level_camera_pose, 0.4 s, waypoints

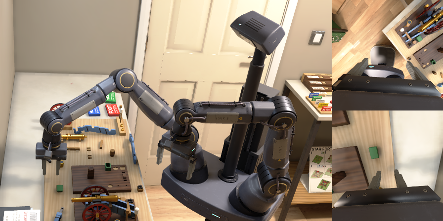R -280 1155 1407, 0 100 0, -99 0 -16, 38. L 163 957 1254, 0 100 0, -84 0 55, 110. Base. Camera 1208, 7 50 86, 99 -14 0
R430789602500600500401500484038 L541739563500600500416500555110 B500500500

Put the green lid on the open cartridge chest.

R436787594500600500402500480038
